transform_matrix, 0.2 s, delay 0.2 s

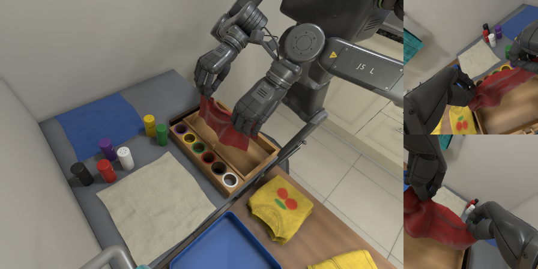R 467 46 208, 23 11 -97, 96 17 24, 0, tips 18 53 119, 23 60 126, 4 54 124, -13 53 122, -28 54 109. L 448 184 209, -13 -9 -99, -97 -18 14, 0, tips 18 -49 120, 23 -61 126, 4 -56 124, -12 -54 122, -27 -55 109. Base. Camera 755 425 608, -37 -50 -78, -86 50 8
right matrix: -0.187 0.955 0.229 0.467 0.980 0.165 0.109 0.046 0.067 0.245 -0.967 0.208; gripper: 0.000; thumb: 0.018 0.053 0.119; index: 0.023 0.060 0.126; middle: 0.004 0.054 0.124; ring: -0.013 0.053 0.122; little: -0.028 0.054 0.109
left matrix: 0.186 -0.974 -0.125 0.448 -0.980 -0.175 -0.094 0.184 0.069 0.140 -0.988 0.209; gripper: 0.000; thumb: 0.018 -0.049 0.120; index: 0.023 -0.061 0.126; middle: 0.004 -0.056 0.124; ring: -0.012 -0.054 0.122; little: -0.027 -0.055 0.109
base: 0.000 0.000 0.000

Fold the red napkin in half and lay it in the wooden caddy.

right matrix: -0.187 0.955 0.229 0.480 0.980 0.165 0.110 0.050 0.067 0.245 -0.967 0.207; thumb: 0.019 0.070 0.109; index: 0.020 0.041 0.118; middle: 0.004 0.048 0.121
left matrix: 0.186 -0.974 -0.127 0.461 -0.981 -0.176 -0.086 0.188 0.061 0.141 -0.988 0.208; thumb: 0.019 -0.068 0.109; index: 0.020 -0.041 0.118; middle: 0.004 -0.051 0.121
